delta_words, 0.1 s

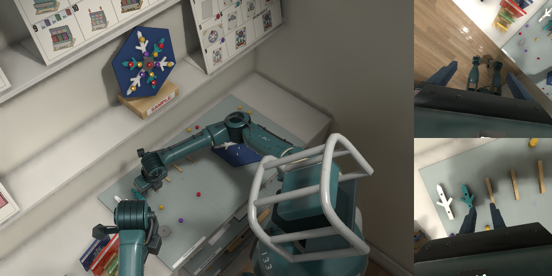R -216 1292 832, -17 97 19, 74 0 67, 31. L -155 966 423, 0 100 0, 27 0 96, 110. Base. Camera 1354, -1 77 64, 100 1 0

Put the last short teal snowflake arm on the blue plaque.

R left 24 down 8 near 18 ccw 3 tipleft 1 L right 0 B500500500
